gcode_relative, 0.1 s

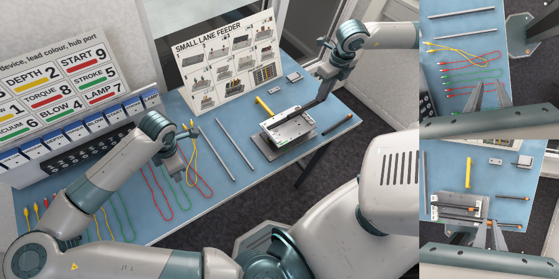R 444 -337 1051, -1 -1 -100, -2 -100 1, 13. L 450 276 1039, 0 0 -100, -100 0 0, 32. Base. Camera 96 315 1775, 47 -23 -85, -50 -87 -4

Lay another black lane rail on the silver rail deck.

T1 G91 G1 X1.4 Y11.4 Z-7.6 A0.0 B0.0 C0.0 S0.0
T2 G91 G1 X-0.1 Y0.4 Z-0.1
